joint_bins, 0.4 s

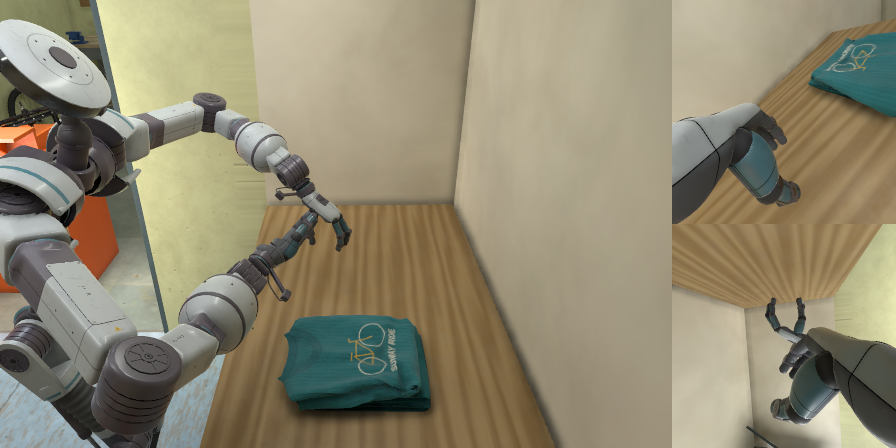R joints 92 47 -100 125 -69 -29 -8, 627 79 346, 66 46 60, -10 84 -53, 48, tips 21 24 153, 30 92 155, 6 93 155. L joints 103 70 -98 117 57 -46 40, 659 296 149, 0 0 -100, -94 34 0, 72, tips 21 -12 153, 30 -104 155, 6 -104 155. Torso joints 499. Base. Camera 709 -1120 994, -1 88 -48, 100 0 -1

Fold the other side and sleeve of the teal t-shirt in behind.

105 119 141 140 175 64 213 103 128 128 128 128 128 128 128 128 128 128 128 128 128 128 128 128 155 128 128 128 128 128 128 128 128 128 128 128 128 128
